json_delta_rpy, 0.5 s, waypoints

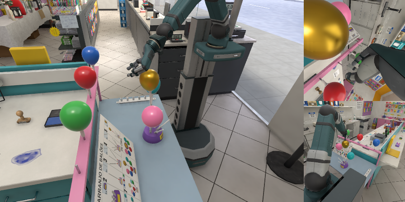R 375 -642 330, -23 -82 -52, 96 -11 -26, 16, tips 15 25 125, 15 68 126, 7 44 74. Base. Camera 1054 -720 673, -77 21 -60, 25 97 3

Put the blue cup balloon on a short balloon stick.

{"arm": {"position": {"x": -170.2, "y": -81.1, "z": -61.5}, "rotation": {"roll": -4.6, "pitch": -8.1, "yaw": -17.5}, "thumb": {"thumb_x": 0.0, "thumb_y": 0.4, "thumb_z": -0.6}, "index": {"index_x": -0.1, "index_y": 0.0, "index_z": 0.0}, "middle": {"middle_x": 0.0, "middle_y": 0.0, "middle_z": 0.1}}}
